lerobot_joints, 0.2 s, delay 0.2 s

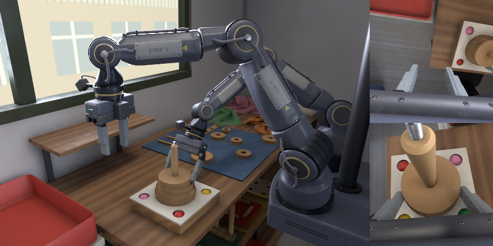R joints -28 64 22 80 -18 29 144, 434 263 116, 2 57 -82, 100 -4 0, 105. L joints -7 31 -65 62 15 88 133, 433 522 309, -1 0 -100, 4 -100 0, 50. Torso joints 497. Base. Camera -85 923 591, 57 -75 -34, -80 -60 0
{"right_j1.pos": -28.1, "right_j2.pos": 64.1, "right_j3.pos": 22.0, "right_j4.pos": 80.0, "right_j5.pos": -18.1, "right_j6.pos": 28.5, "right_j7.pos": 143.7, "right_grip.pos": 96, "left_j1.pos": -6.5, "left_j2.pos": 30.5, "left_j3.pos": -65.3, "left_j4.pos": 61.8, "left_j5.pos": 15.1, "left_j6.pos": 87.8, "left_j7.pos": 132.7, "left_grip.pos": 45, "t1.pos": 496.8, "forward.pos": 0.0, "left.pos": 0.0, "turn_left.pos": 0.0}

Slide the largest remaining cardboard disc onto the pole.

{"right_j1.pos": -28.2, "right_j2.pos": 64.0, "right_j3.pos": 22.1, "right_j4.pos": 80.1, "right_j5.pos": -18.2, "right_j6.pos": 28.7, "right_j7.pos": 143.9, "right_grip.pos": 100, "left_j1.pos": -6.5, "left_j2.pos": 30.5, "left_j3.pos": -65.3, "left_j4.pos": 61.8, "left_j5.pos": 15.1, "left_j6.pos": 87.8, "left_j7.pos": 132.7, "left_grip.pos": 45, "t1.pos": 496.8, "forward.pos": 0.0, "left.pos": 0.0, "turn_left.pos": 0.0}
